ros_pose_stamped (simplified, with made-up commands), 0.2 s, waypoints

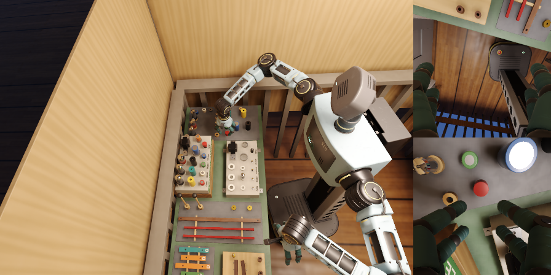R 425 -369 906, 0 1 -100, -88 48 1, 36, tips 19 -26 131, 19 26 131, -19 26 131, -19 -26 131. L 340 300 1120, 0 0 -100, 0 -100 0, 112, tips 19 66 131, 19 -66 131, -19 -66 131, -19 66 131. Base. Camera 537 432 2176, 0 -53 -85, -97 19 -12
right_pose: {position: {x: 0.4245, y: -0.3690, z: 0.9056}, orientation: {x: -0.509, y: 0.860, z: 0.007, w: 0.002}}
right_gripper: {position: 0.0358}
right_thumb: {thumb_x: 0.0186, thumb_y: -0.0260, thumb_z: 0.1308}
right_index: {index_x: 0.0186, index_y: 0.0260, index_z: 0.1309}
right_middle: {middle_x: -0.0186, middle_y: 0.0260, middle_z: 0.1312}
right_ring: {ring_x: -0.0186, ring_y: -0.0257, ring_z: 0.1311}
left_pose: {position: {x: 0.3402, y: 0.2995, z: 1.1199}, orientation: {x: -1.000, y: 0.000, z: 0.000, w: 0.001}}
left_gripper: {position: 0.1117}
left_thumb: {thumb_x: 0.0186, thumb_y: 0.0661, thumb_z: 0.1310}
left_index: {index_x: 0.0186, index_y: -0.0661, index_z: 0.1311}
left_middle: {middle_x: -0.0186, middle_y: -0.0661, middle_z: 0.1310}
left_ring: {ring_x: -0.0186, ring_y: 0.0661, ring_z: 0.1310}
base: {forward: 0.0000, left: 0.0000, turn_left: 0.000}

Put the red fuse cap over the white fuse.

right_pose: {position: {x: 0.4242, y: -0.3742, z: 0.8739}, orientation: {x: -0.508, y: 0.862, z: 0.002, w: 0.002}}
right_gripper: {position: 0.0356}
right_index: {index_x: 0.0186, index_y: 0.0262, index_z: 0.1309}
right_middle: {middle_x: -0.0186, middle_y: 0.0261, middle_z: 0.1312}
right_ring: {ring_x: -0.0186, ring_y: -0.0254, ring_z: 0.1311}
left_pose: {position: {x: 0.3401, y: 0.2997, z: 1.1199}, orientation: {x: -1.000, y: 0.000, z: 0.001, w: 0.000}}
